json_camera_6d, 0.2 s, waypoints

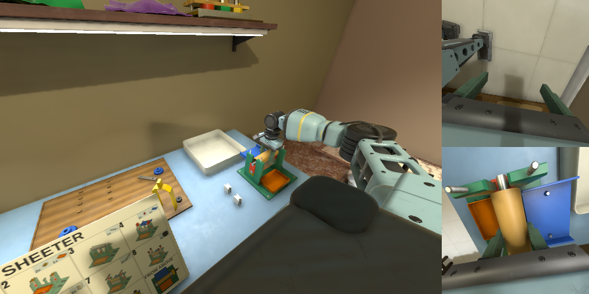R 235 49 767, -1 80 59, -57 -49 66, 47. L -255 997 374, 1 81 59, -83 33 -44, 110. Base. Camera 1442, 0 -81 -59
{"right": {"position": [0.235, 0.049, 0.767], "rotation": [-0.820, 0.334, -0.464, -0.572, -0.492, 0.656], "gripper": 0.047}, "left": {"position": [-0.255, 0.997, 0.374], "rotation": [0.551, 0.486, -0.679, -0.834, 0.330, -0.442], "gripper": 0.110}, "base": [0.000, 0.000, 0.000]}

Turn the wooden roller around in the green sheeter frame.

{"right": {"position": [0.237, 0.051, 0.768], "rotation": [-0.823, 0.332, -0.461, -0.568, -0.493, 0.659], "gripper": 0.037}, "left": {"position": [-0.255, 0.997, 0.374], "rotation": [0.551, 0.486, -0.679, -0.834, 0.329, -0.442], "gripper": 0.110}, "base": [0.000, 0.000, 0.000]}
